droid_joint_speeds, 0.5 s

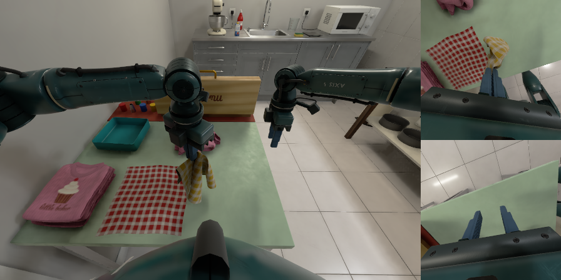R joints 101 35 -112 79 -76 82 -43, 527 -218 963, -9 -2 -100, -99 12 9, 39. L joints 96 25 -89 108 93 -92 47, 404 50 1021, 5 1 -100, -59 -81 -4, 2. Torso joints 415. Base. Head 0 43. Camera 112 0 1349, 73 0 -68, 0 -100 0

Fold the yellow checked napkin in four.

[0.00, 0.00, 0.00, 0.00, 0.00, 0.00, 0.00, 0.64, -0.07, -0.14, -0.08, -0.03, 0.01, 0.11, 0.67, 1.00, 0.001, 0.000, 0.000, 0.000, 0.00, 0.00]
